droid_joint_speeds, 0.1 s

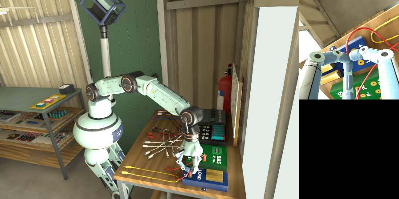R joints 25 61 45 -8 64 -141, 613 -340 73, 1 -19 -98, -49 86 -17, 0, tips 0 -5 133, 11 3 133, -7 1 134. Torso joints 299. Base. Camera 714 -1020 711, -33 86 -39, 94 32 -9

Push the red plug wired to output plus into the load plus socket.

[0.01, 0.05, -0.04, 0.06, 0.00, -0.04, 1.00, 0.000, 0.014, -0.012, 0.000, 0.000, 0.000, 0.009, -0.004, -0.010, 0.000, 0.000, 0.000, 0.00]
